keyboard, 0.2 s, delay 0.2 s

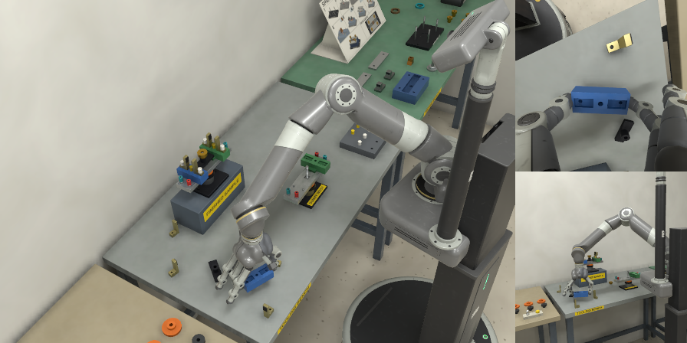R -93 1426 1039, 0 100 0, -84 0 -55, 89, tips 0 -58 176, 30 109 169, 0 54 178, -30 110 168. Base. Camera 1494, -4 69 72, 100 6 0

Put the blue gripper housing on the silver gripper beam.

> d18 r22 w43 e8 x15 index 0 -2 1 ring 0 -4 2
